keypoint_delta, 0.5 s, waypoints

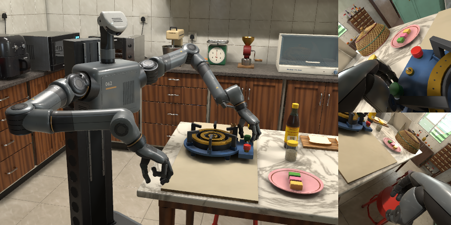R -34 557 1061, 0 100 0, 100 0 8, 30, tips 17 23 123, 26 70 125, 6 70 124, -13 40 66. L 388 605 1592, 0 100 0, -74 0 67, 40, tips 17 -18 123, 26 -75 124, 6 -74 125, -13 -41 62. Base. Camera 681, 1 29 96, 100 -2 0

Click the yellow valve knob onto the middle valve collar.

R500500500495500500504500500t500500500i500500500m500500500r500500500 L505457519486500507515500491t500508500i501492500m500491500r500501504
